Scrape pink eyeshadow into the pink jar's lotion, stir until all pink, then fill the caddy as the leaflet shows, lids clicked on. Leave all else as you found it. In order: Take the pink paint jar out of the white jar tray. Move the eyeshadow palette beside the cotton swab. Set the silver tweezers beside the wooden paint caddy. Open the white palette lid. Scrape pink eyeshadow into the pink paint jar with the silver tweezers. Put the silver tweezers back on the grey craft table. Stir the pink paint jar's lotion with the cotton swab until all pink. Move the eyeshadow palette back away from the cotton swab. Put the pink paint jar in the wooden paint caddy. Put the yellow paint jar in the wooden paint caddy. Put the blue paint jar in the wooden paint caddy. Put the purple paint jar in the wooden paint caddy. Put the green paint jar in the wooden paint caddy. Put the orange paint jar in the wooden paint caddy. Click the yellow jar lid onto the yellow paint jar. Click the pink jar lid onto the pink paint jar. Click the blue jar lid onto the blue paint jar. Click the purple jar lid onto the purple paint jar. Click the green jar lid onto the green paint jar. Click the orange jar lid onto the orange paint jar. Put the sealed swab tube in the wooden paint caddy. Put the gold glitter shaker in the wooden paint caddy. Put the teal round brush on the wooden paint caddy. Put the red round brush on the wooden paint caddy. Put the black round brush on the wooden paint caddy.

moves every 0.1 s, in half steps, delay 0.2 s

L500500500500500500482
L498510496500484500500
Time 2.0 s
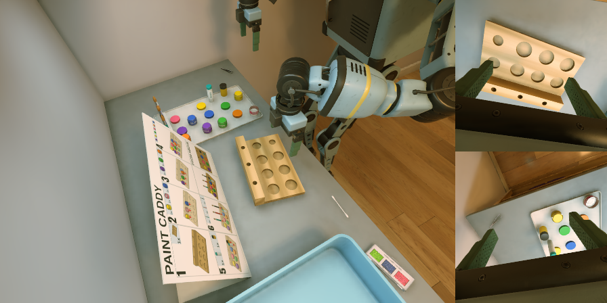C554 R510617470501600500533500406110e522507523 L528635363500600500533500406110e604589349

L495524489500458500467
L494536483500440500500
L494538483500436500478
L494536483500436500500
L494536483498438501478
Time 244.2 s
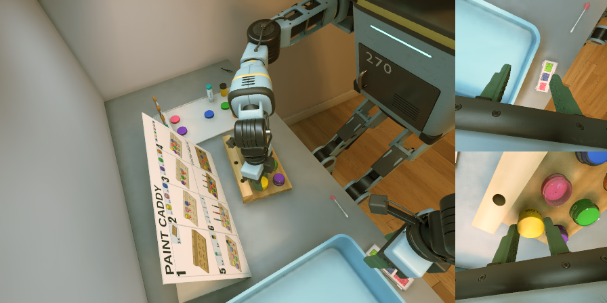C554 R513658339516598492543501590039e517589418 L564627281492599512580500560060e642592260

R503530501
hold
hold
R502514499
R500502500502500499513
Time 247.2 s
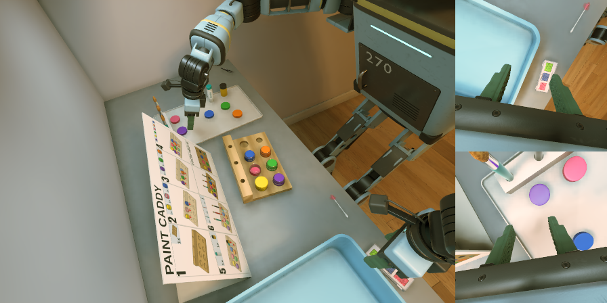C554 R450650401473596496486500599052e507578463 L564627281492599511580500560060e642592260

R428528570496480515500
R435530562496480515500
R462520539498488510500
R488506513
hold
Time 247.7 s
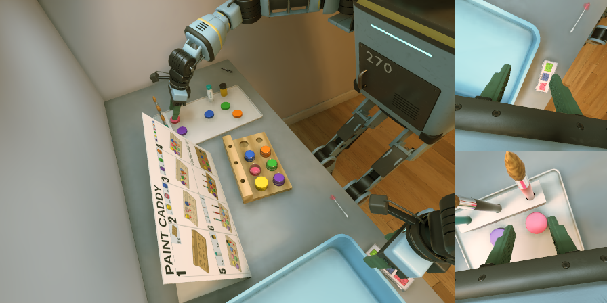C554 R431656419462592487468500595052e509584473 L564627281492599512580500560060e642592260

hold
hold
hold
R498522496
R497542495499498498500
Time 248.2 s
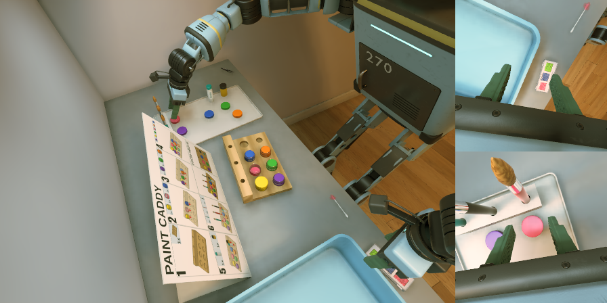C554 R430657420461591487467500595052e509584474 L564627281492599512580500560060e642592260

R498546496
R497532499
R500516500
hold
hold
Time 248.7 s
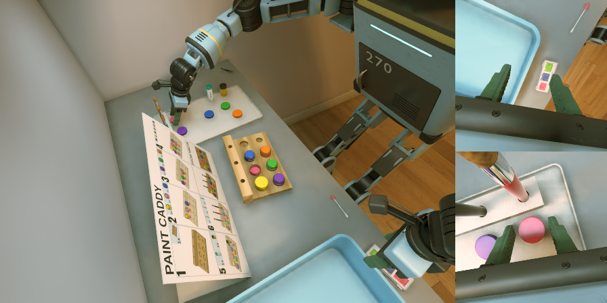C554 R430665419462592486467501594052e509589470 L564627281492599512580500560060e642592260

R500502500500500500480
hold
hold
hold
hold
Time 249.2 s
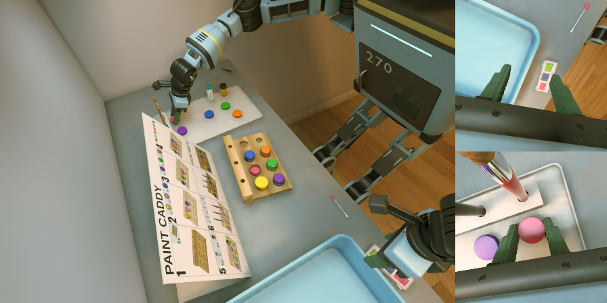C554 R430665419462591486467501594039e509589470 L564627281492599512580500560060e642592260

R501502497500500500500
R499502498500500500490
hold
R500502500
hold
